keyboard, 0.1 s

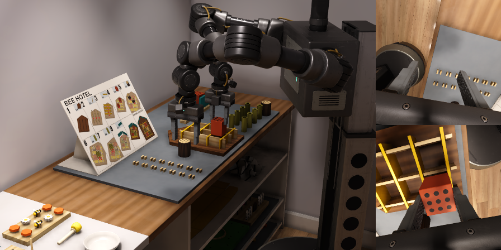R 128 801 2097, -1 100 0, 89 1 -47, 48. L -5 718 1712, 0 100 0, -89 0 45, 68. Base. Camera 1681, 0 36 93, 100 0 0

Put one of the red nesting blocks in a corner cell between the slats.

R> f3 w1 x9
